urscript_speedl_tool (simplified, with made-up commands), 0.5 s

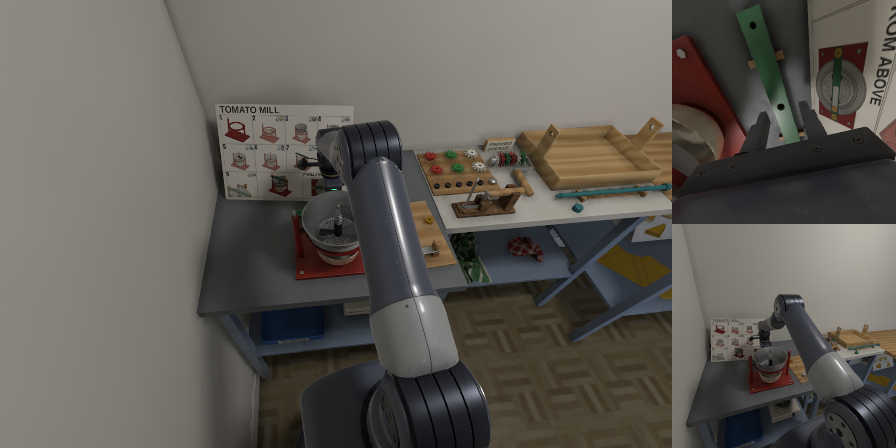R -12 723 678, 0 100 0, -11 0 99, 44. Base. Head -12 51. Camera 777, 0 78 63, 100 0 0

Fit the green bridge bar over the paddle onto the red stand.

speedl(in_tool([-0.003, -0.008, 0.041, -0.02, 0.00, 0.02]), a=5)
rq_move(152)
set_base([0.000, 0.000, 0.000])
set_head([0.00, 0.00])
